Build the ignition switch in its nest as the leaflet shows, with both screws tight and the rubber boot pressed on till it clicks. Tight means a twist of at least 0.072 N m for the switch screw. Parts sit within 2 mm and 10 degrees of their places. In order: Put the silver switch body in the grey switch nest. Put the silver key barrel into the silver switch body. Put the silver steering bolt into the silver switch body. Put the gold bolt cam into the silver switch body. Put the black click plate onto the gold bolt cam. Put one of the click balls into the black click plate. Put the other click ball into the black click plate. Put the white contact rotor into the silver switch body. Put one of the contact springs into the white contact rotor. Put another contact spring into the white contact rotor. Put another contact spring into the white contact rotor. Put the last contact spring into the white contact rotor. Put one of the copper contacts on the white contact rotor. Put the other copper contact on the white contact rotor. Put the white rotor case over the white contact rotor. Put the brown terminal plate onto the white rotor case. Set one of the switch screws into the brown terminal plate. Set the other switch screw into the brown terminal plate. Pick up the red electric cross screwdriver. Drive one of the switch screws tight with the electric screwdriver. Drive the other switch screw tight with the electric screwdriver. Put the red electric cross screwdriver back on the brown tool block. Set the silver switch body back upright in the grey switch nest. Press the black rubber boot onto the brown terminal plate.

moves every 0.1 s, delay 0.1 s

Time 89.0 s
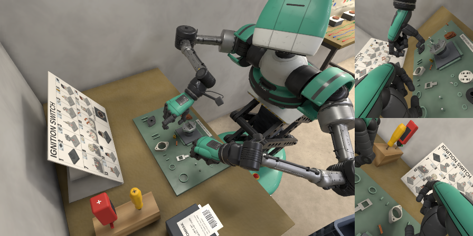C548 R493659377476597490423475442032t516515609i516580610m506544574r490540566l479539560e505623481 L517659344469595506569527433002t518466606i518440608m506456574r490460566l478461559e626644319

R511494475502514488500 L513476482504484508500
R510497478501514488500 L513475482503484509500
R508499482501514488500 L512476482503483509500
R508504483500513488500 L512476482502483509500
R508509482500511490500 L513476482501483509500
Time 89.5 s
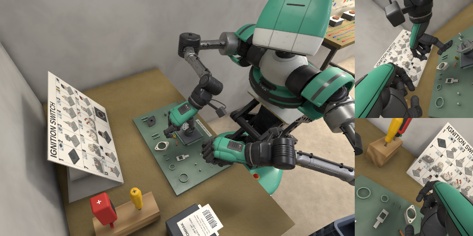C548 R498658367497600495407495462032t516515609i516580610m506544574r490540566l479539560e509623462 L522647334455589500581541457002t518466606i518440608m506456575r490460566l478461559e642639319

R508526483500507494500e507510481 L513475482501483510500
R507540486e505514487 L512476483500484510500
R505547493 L511479485500485508500
R502542498 L509481487500487507500
R500533500 L507485490499490506500
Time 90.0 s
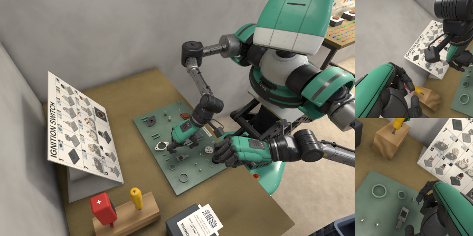C548 R501677361502600496405500468032t516515609i516580610m506544574r490540566l479539560e512630456 L528635325443581486582554480002t518466606i518440608m506456575r490460566l478461559e655633321

R500523500 L505489493499493504500
R500511500 L503494496499496502500
hold
R500500501
hold
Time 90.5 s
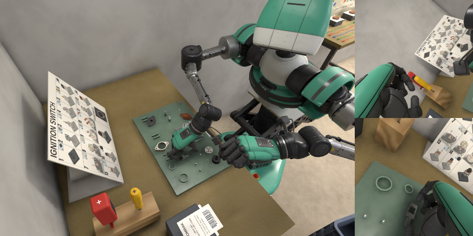C548 R501683361502600495405500468032t516515609i516580610m506544574r490540566l479539560e512634456 L529632323441579481581557485002t518466606i518440608m506456575r490460566l478461559e657632322

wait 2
R500502500500499500500
R500506499
R500508500500499500500
R500506500
R500503500
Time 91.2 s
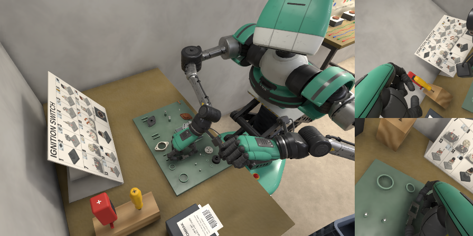C548 R501685361502600495406500467032t516515609i516580610m506544574r490540566l479539560e512635457 L529632323441579481581557485002t518466606i518440608m506456575r490460566l478461559e657632322

R500501500
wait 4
R500499501
hold
hold
hold
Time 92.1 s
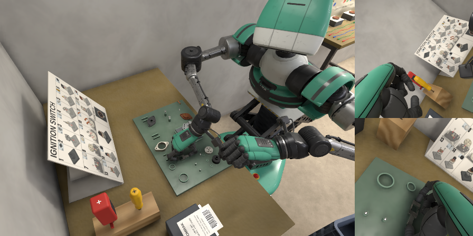C548 R501686361502600495406500467032t516515609i516580610m506544574r490540566l479539560e511635457 L529632323441579481581557485002t518466606i518440608m506456575r490460566l478461559e657632322

Rt501504498i501495498
hold
Rt500504498
R500500500t499500500i499501500
Rt499502501i500498500m500500498r500501498l500500498
Rm500500497r500500497
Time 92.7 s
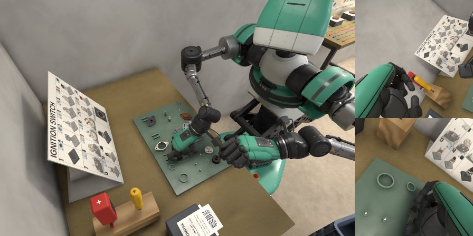C548 R501686361502600495406500467028t516517607i516577608m506544574r490540566l479539559e511635457 L529632323441579481581557485002t518466606i518440608m506456575r490460566l478461559e657632322

Rt501505498i501495498m500500497r500500497l501500497
Rt501506498m500500497r500500497
R500500500m500500497l501501498
R500497500i501494499m500500497r500501498l500501498
R500494500t500506498m500500497r500501497l500501498
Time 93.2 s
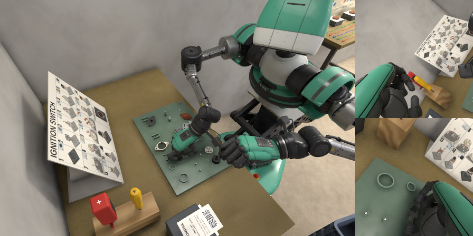C548 R501685361502600495406500467028t517517607i516577608m506544569r490540561l479540555e511635457 L529632323441579481581557485002t518466606i518440608m506456575r490460566l478461559e657632322

R500491500t500507498i501493498m500500497l500500498e499493501
R500492501
Ri501492497m500500497r499501497l500501498
R500498500
hold
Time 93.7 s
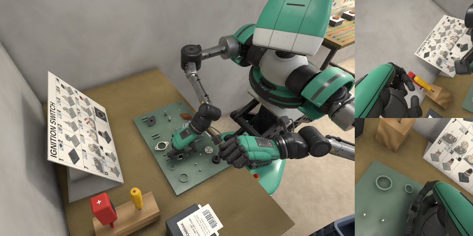C548 R501683361502600495406500467027t517518607i516577608m506544564r490542557l479541552e511633457 L529632323441579481581557485002t518466606i518440608m506456575r490460566l478461559e657632322

Rt500507498i501492498m500501499r500501499l500501499
R500498500
R500492501
R500483502
R502472509
R503467515500499500500
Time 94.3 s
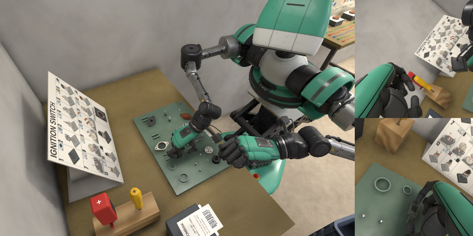C548 R501678361502600495406500467028t517518607i516577608m506545563r490543557l478542551e511631458 L529632323441579481581557485002t518466606i518440608m506456575r490460566l478461559e657632322

R503473515500493500500
R502485512500487500500e493493521
R501493508499483499500e493497522
R500496506499481499500e493500523
R501497506499480499500
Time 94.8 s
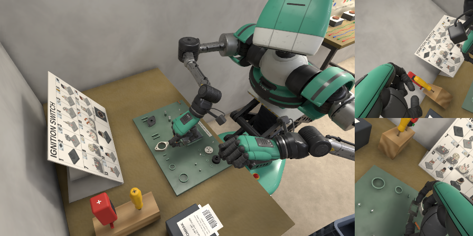C548 R502669367502600495412499453028t517518607i516577608m506545563r490543557l478542551e508628466 L529632323441579481581557485002t518466606i518440608m506456575r490460566l478461559e657632322

R501497506499480499500
R501496506499481499500
R501496506499481499500
R502496508499480499500
R502495511499480499500
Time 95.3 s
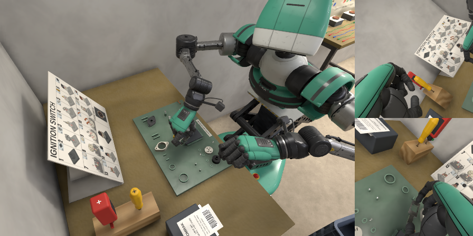C548 R502667370505600495433499426028t517518607i516577608m506545563r490543557l478542551e506630475 L529632323441579481581557485002t518466606i518440608m506456575r490460566l478461559e657633322

R502495513499480499500e498501520
R502494513499480499500 L500500501
R502494512499480498500 L497504505
R502494512500480498500 L493509510
R501495512500481498500 L487516517
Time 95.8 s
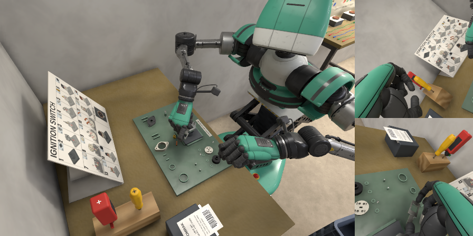C548 R504664377508600495466498406028t517518607i516577608m506545563r490543557l478542551e505632486 L528633324441579481581557485002t518466606i518440608m506456575r490460566l478461559e656633321

R501495512500480499500 L483522523
R502494512499480499500 L479528530
R502494512500480498500 L476531533
R502494512500480498500 L475533535e469520496
R502494512500480498500 L475533535
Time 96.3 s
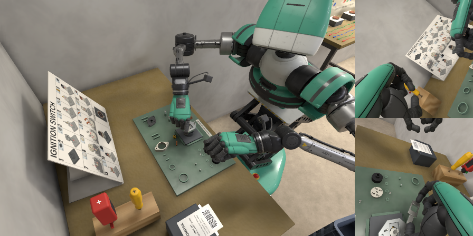C548 R505662383511599499500499400028t517518607i516577608m506545563r490543557l478542551e505635489 L518646337442579481581557485002t518466606i518440608m506456575r490460566l478461559e644641319

R502494512500480499500e500500499 L475532536
R502494512500480499500 L475532535
R502495511501480499500 L478529531
R502496510501481498500 L481526527
R502496507501481498500 L485519520
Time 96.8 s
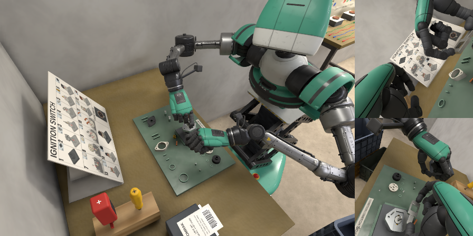C548 R506659389513599503534499406028t517518607i516577608m506545563r490543557l478542551e505635487 L506662354442579481581557486002t518466606i518440608m506456575r490460566l478461559e627655322

R502499505501483499500 L490513515
R502508506501489500500 L495506508
R502517507
R501519506 L500500500
R500516503
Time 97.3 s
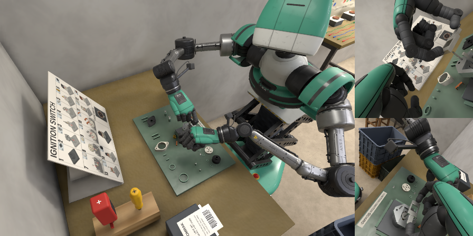C548 R506663392513599507552499414028t517518607i516577608m506545563r490543557l478542551e505638486 L502667359442579481581557486002t518466606i518440608m506456575r490460566l478461559e623658323

R500513500e501503504
R500512500e500502503
R501507500
hold
R500499500
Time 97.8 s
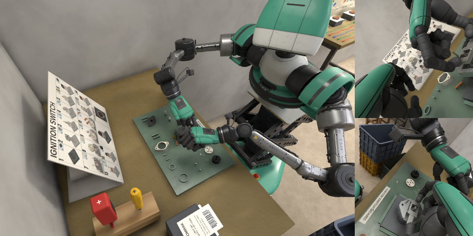C548 R507669392513599507552499414028t517518607i516577608m506545563r490543557l478542551e505640487 L502667359442579481581557486002t518466606i518440608m506456575r490460566l478461559e623658323

hold
hold
R500501500498499502500
R499502500496499503500
R499502501496499504500
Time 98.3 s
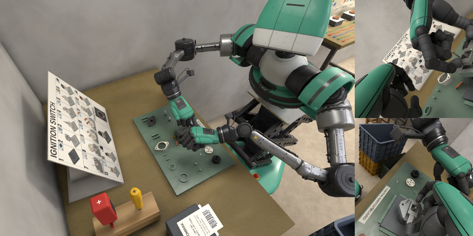C548 R506669392510599504552498415028t517518607i516577608m506545563r490543557l478542551e505640488 L502667359442579481581557486002t518466606i518440608m506456575r490460566l478461559e623658323

R500501501496499504500
R500502500
R500503500
hold
R500501500
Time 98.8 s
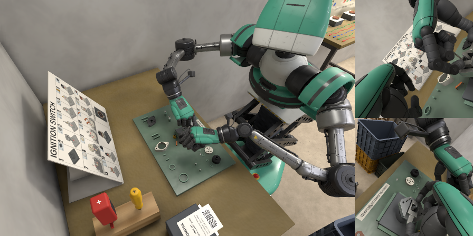C548 R506671392507600501553497415028t517518607i516577608m506545563r490543557l478542551e505641490 L502667359442579481581557486002t518466606i518440608m506456575r490460566l478461559e623658323

R501500501
hold
R502500501
hold
R501500500502500497500
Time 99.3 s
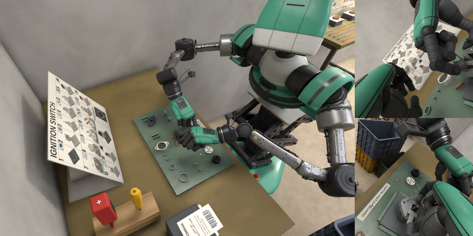C548 R506671393507600501553497415028t517518607i516577608m506545563r490543557l478542551e505641490 L502667359442579481581557486002t518466606i518440608m506456575r490460566l478461559e623658323

R500500500503499495500
R500500500504499493500
R500500499504500493500
R500500499504500495500
R500501499503500497500
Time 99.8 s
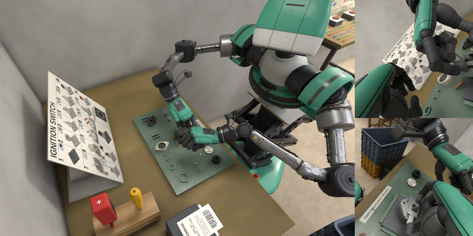C548 R506671392517598507553497415028t517518607i516577608m506545563r490543557l478542551e505642486 L502667359442579481581557486002t518466606i518440608m506456575r490460566l478461559e623658323

hold
R500500500
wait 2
Rt500503500i501496499
Rt499500500i500499500
Rt500499500i500501500
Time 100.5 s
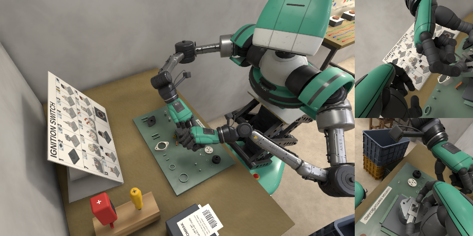C548 R506671392518598508553497415028t516518607i517577608m506545563r490543557l478542551e505642485 L502667359442579481581557486002t518466606i518440608m506456575r490460566l478461559e623658323

Rt500498500i500502500
Rt500498501i499503501
Rt500498501
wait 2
R500492500t500505498i501494498m500499511r500498510l501497508
R499483500t501510498i502489498
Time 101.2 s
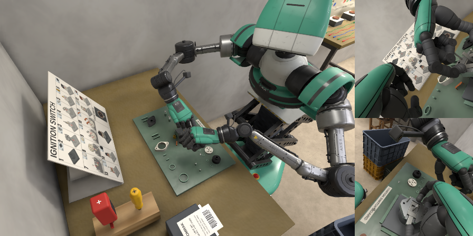C548 R506671392518598508553498415032t516515608i516580609m506545564r490542557l478542552e505642485 L502667359442579481581557486002t518466606i518440608m506456575r490460566l478461559e623658323

R494474497499502500500t501510499i502489499r500499507
R489472495498504502500t501510500i501490500e499484496
R487482494497509506500i500495500
R487496494497514509500i500496500
R486508494497517511500t499494499i500497499
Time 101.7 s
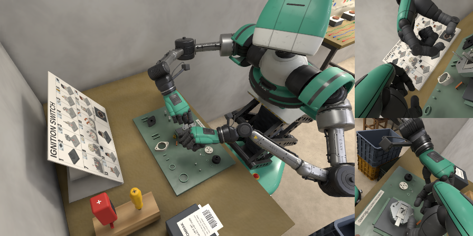C548 R502661390514599504546498411010t518529607i517565608m506544574r490540566l479539559e505636486 L502667359441579481581557486002t518466606i518440608m506456575r490460566l478461559e623658323

R483511492496517511500t499496500i500499500
R484513492497517512500t500501500
R487515493498516511500t500502499i500498499
R490524495498511508500t501501500i500500501
R492535496t500501500i500499500
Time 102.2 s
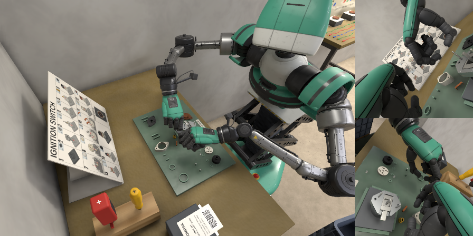C548 R493668386495600499518500402010t517528606i518563607m506544574r490540566l479539559e505637491 L502667359442579481581557486002t518466606i518440608m506456575r490460566l478461559e623658323

R495535498500501501500t500503499i500498499m500500499r500500499l500500499e501511502
R498526499t500501500i500500499m500500501r500499500l500500501
R500512500t500501500i500501500m500500501l500500501
R501505501r500500501
hold
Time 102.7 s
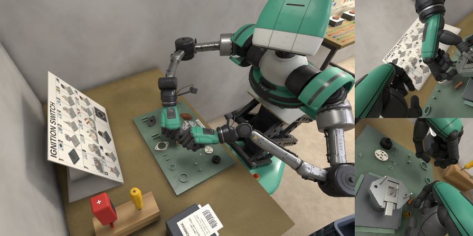C548 R492681385494600498516499401008t517530606i518563607m506544574r490540566l479539560e505641491 L502667359442579481581557486002t518466606i518440608m506456575r490460566l478461559e623658323

hold
R500499500
R500500500500499500500
R500501500500497500500
R500503500500496500500
R500504500500497500500
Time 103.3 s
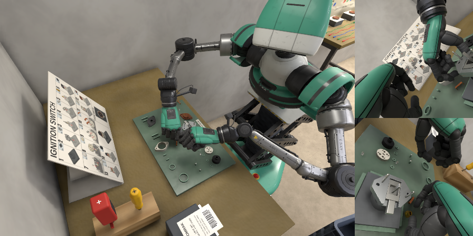C548 R492681386494600498520499402008t517530606i518563607m506544575r490540566l479539560e505642491 L502667359442579481581557486002t518466606i518440608m506456575r490460566l478461559e623658323

R500505500500498500500
R501505500
R501504500
hold
hold
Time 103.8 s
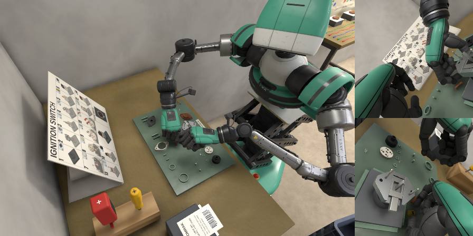C548 R492684386494600498521499402008t517530606i518563607m506544575r490540566l479539560e506643490 L502667359442579481581557486002t518466606i518440608m506456575r490460566l478461559e623658323

hold
Rt500505500i500496500
hold
Ri500495500
Ri500495500
Rt500501500
Rt500501500i500495500
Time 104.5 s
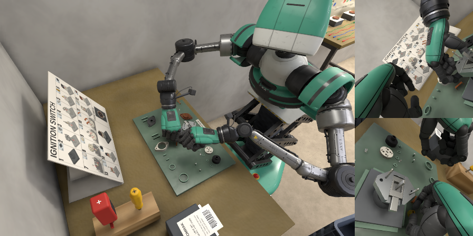C548 R492684386494600498521499402000t517535606i518557608m506544574r490540566l479539560e506643490 L502667359442579481581557486002t518466606i518440608m506456575r490460566l478461559e623658323

Rt500502500i500495500
Rt500499500i500499500l500500499
Rt501502498i501498498m500500499r500500498
Rt501504497i501496497m500500497r500500497l501500497
R500500500r500500497
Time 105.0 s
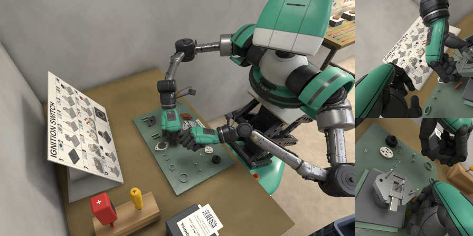C548 R492683386494600498521499402000t518535606i519555608m506544574r490540565l478539559e505643490 L502667359442579481581557486002t518466606i518440608m506456575r490460566l478461559e623658323

Rt500505498m500500497r500500497l501501497
R500498500m500500497r500500497
R500496500m500500497r500500497l500500498
R500494500i501495498m500500497r500500497l500500498
R501492500
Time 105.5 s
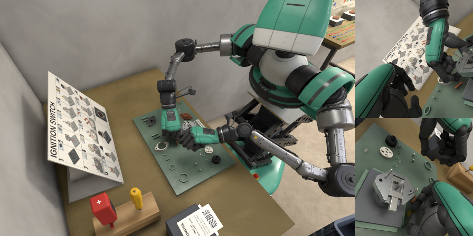C548 R491683386494600498521499402000t517535606i519555608m506544569r490540561l479540555e505642490 L502667359442579481581557486002t518466606i518440608m506456575r490460566l478461559e623658323

R501492500m500500497r500501497l500501498
hold
Rm500500497l500501498
hold
Rt501505498m500501498r499501499
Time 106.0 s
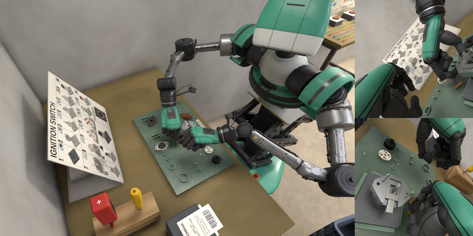C548 R492680386494600498521499402000t517535606i519555608m507544564r490541557l478541552e505642490 L502667359442579481581557486002t518466606i518440608m506456575r490460566l478461559e623658323

R500498500
R500492500
R500484500r500501499l500501499
R501472500
R503463501
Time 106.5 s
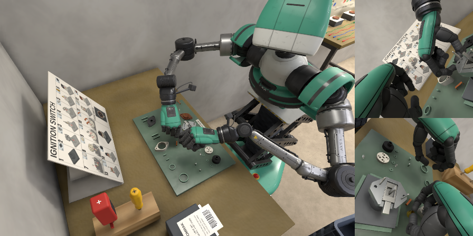C548 R492675385494600498521499402000t517535607i519555608m507545563r490542556l478542551e505640490 L502667359442579481581557486002t518466606i518440608m506456575r490460566l478461559e623658323

R511461503500505500500e499481505
R521466506500510500500e500480511
R530475509500514500500
R533484510500515500500
R527495508500512500500
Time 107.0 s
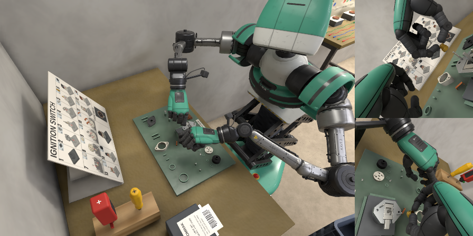C548 R501660388494600498507499400000t517535607i519555608m507545563r490542556l478542551e505632493 L502667359441579481581557486002t518466606i518440608m506456575r490460566l478461559e623658323

R517503505500508500500
R508510502
R503511501
R501508500
R500503500
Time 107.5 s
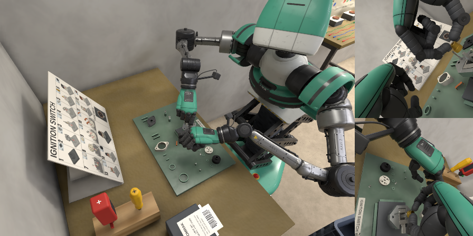C548 R507663390493600499497499400000t517535607i519555608m507545563r490542556l478542551e505632497 L502667359442579481581557486002t518466606i518440608m506456575r490460566l478461559e623658323

hold
hold
R500500500500502500500
R500500500499503500500
R500500500499503500500
R500500500500502500500
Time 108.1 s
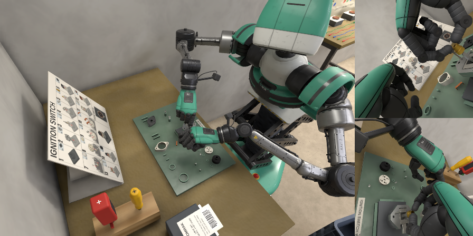C548 R507664390493600499495498400000t517535607i519555608m507545563r490542556l478542551e505633497 L502667359442579481581557486002t518466606i518440608m506456575r490460566l478461559e623658323

R500501500
R500502500
R500503501
R500503501
hold
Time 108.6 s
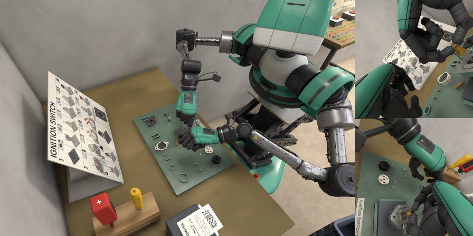C548 R507665390494600499494499400000t517535607i519555608m507545563r490542556l478542551e505633497 L502667359442579481581557486002t518466606i518440608m506456575r490460566l478461559e623658323

hold
hold
R500503500
R501508500
R501511500
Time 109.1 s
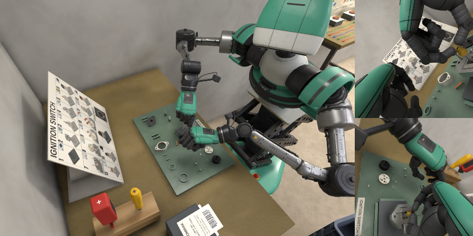C548 R507666390493600499494499400000t517535607i519555608m507545563r490542556l478542551e505634497 L502667359442579481581557486002t518466606i518440608m506456575r490460566l478461559e623658323

R500511500
R500508500
R500505500
hold
hold
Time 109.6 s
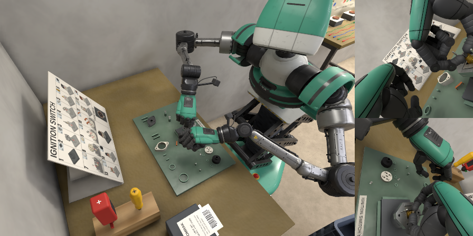C548 R507670390493600499494499400000t518535607i519555608m507545563r490542556l478542551e506635497 L502667359442579481581557486002t518466606i518440608m506456575r490460566l478461559e623658323

hold
Rt500503499i500498499
Rt499500500i500499500
Rt500499500i500501500
Rt500498500i500502500
Rt501497501i500503500
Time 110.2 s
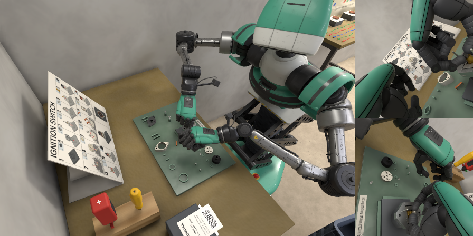C548 R507670390493600499494499400001t517535607i519555609m507545563r490542556l478542551e506635498 L502667359442579481581557486002t518466606i518440608m506456575r490460566l478461559e623658323

Rt500497500i500503500
Ri499505500m500499504r500498503l500500502
Rt500500499i499504499m500500506r500498506l501498505
Rm500500506l501497505
Rm500500506l501498504
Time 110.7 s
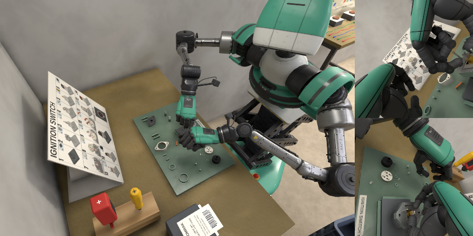C548 R507670390493600499494499400006t517532606i518561608m507544568r490540560l478541554e506635497 L502667359442579481581557486002t518466606i518440608m506456575r490460566l478461559e623658323

Rm500499505r500500502l500500503
Rm500500502r500500502l500500502
Rm500500502r500500502l500500502
Rr500500502
Rr500500502
R500499501t500497500i500503500
R500492501t500496500r500500501
